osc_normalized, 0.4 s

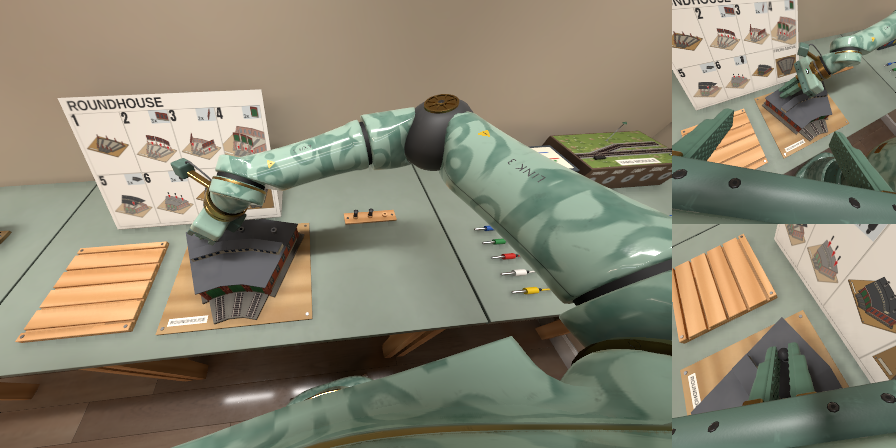R 491 182 86, 27 61 -74, 91 -41 0, 12. L 337 348 324, 54 -54 -64, -71 -70 -1, 110. Base. Camera 144 -19 474, 59 -16 -79, -25 -97 0

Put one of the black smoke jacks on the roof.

[0.002, 0.001, -0.002, 0.000, 0.000, 0.000, 0.54, 0.000, 0.000, 0.000, 0.000, 0.000, 0.000, -1.00, 0.000, 0.000, 0.000]
